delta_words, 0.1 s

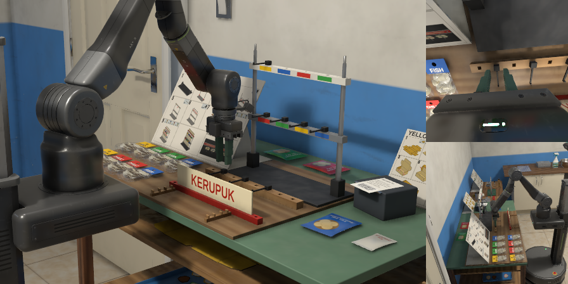R 35 543 1843, 0 100 0, 63 0 -78, 28. Base. Camera 617, 0 26 97, 100 -1 0

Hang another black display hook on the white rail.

R down 3 away 1 B500500500
